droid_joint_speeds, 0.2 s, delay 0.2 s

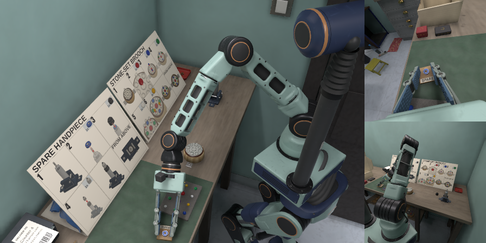R joints -33 44 39 108 49 27 65, 105 580 881, -50 56 -66, 75 67 0, 34. Torso joints 286. Camera -383 925 1914, 55 -47 -69, -66 -76 0

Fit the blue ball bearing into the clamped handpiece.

[-0.03, -0.03, -0.03, -0.01, -0.02, 0.03, 0.06, 0.82, 0.000]
